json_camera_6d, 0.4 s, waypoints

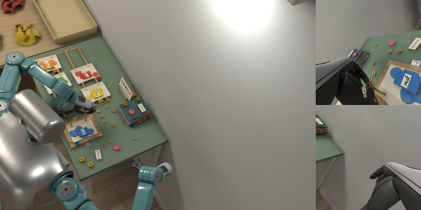R 13 323 1597, -12 55 82, 76 -48 43, 72, tips 15 -12 123, 16 106 124, 6 44 74. L -373 45 1836, -13 55 82, -99 0 -15, 5, tips 17 -32 106, 18 -60 107, 6 -43 69. Base. Camera 1665, 12 -56 -82
{"right": {"position": [0.013, 0.323, 1.597], "rotation": [-0.636, -0.681, 0.363, 0.762, -0.480, 0.434], "gripper": 0.072, "thumb": [0.015, -0.012, 0.123], "index": [0.016, 0.106, 0.124], "middle": [0.006, 0.044, 0.074]}, "left": {"position": [-0.373, 0.045, 1.836], "rotation": [0.088, 0.832, -0.548, -0.988, 0.004, -0.153], "gripper": 0.005, "thumb": [0.017, -0.032, 0.106], "index": [0.018, -0.060, 0.107], "middle": [0.006, -0.043, 0.069]}, "base": [0.000, 0.000, 0.000]}

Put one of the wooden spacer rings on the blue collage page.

{"right": {"position": [0.013, 0.322, 1.597], "rotation": [-0.636, -0.681, 0.363, 0.762, -0.480, 0.434], "gripper": 0.071, "thumb": [0.015, -0.012, 0.123], "index": [0.016, 0.106, 0.124], "middle": [0.006, 0.044, 0.074]}, "left": {"position": [-0.374, 0.051, 1.845], "rotation": [0.088, 0.832, -0.548, -0.988, 0.004, -0.152], "gripper": 0.004, "thumb": [0.018, -0.033, 0.106], "index": [0.018, -0.058, 0.106], "middle": [0.006, -0.043, 0.070]}, "base": [0.000, 0.000, 0.000]}
